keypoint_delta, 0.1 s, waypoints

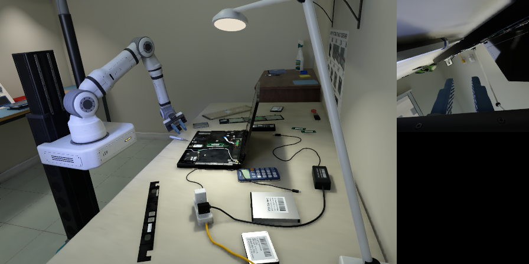R -123 437 1219, 39 18 -90, 89 -34 32, 26. Base. Camera 505, -3 35 94, 100 9 0

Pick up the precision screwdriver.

R467521506550467511543479534 B500500500
